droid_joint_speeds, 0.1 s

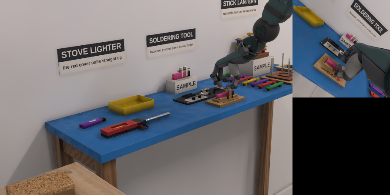R joints -23 13 135 -9 9, 475 197 41, 2 11 -99, 96 27 5, 8, tips 17 31 107, 18 63 108, 7 44 73. Torso joints 569. Base. Camera -535 919 391, 88 -39 -29, -41 -91 -4

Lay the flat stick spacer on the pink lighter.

[0.38, 0.15, -0.30, 0.16, -0.40, 0.92, 0.000, 0.000, 0.000, 0.000, 0.000, 0.000, 0.000, 0.000, 0.000, 0.000, 0.000, 0.000, 0.00]
